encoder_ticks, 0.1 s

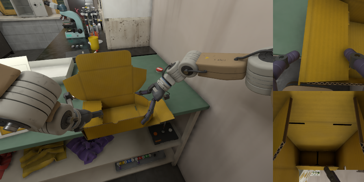R joints 102 26 -116 67 -32 46 -29, 514 -108 44, -4 71 -71, -100 -5 0, 126, tips 0 -83 140, 0 83 140. L joints 130 3 -127 118 -51 -18 -56, 464 100 68, 59 -9 -80, 16 -96 22, 71, tips 0 49 146, 0 -39 146. Torso joints 381. Base. Head -12 38. Camera 120 -19 462, 77 -16 -62, -21 -98 0
3205,2344,724,2811,1686,2568,1716,126,0,-83,140,0,83,140,3526,2084,601,3391,1466,1839,1407,71,0,49,146,0,-39,146,381,0,0,2048,1912,2479

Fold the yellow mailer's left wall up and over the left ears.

3205,2342,722,2808,1685,2572,1715,126,0,-67,147,0,60,148,3525,2078,601,3388,1461,1841,1412,59,0,43,146,0,-44,146,381,0,0,2048,1913,2479
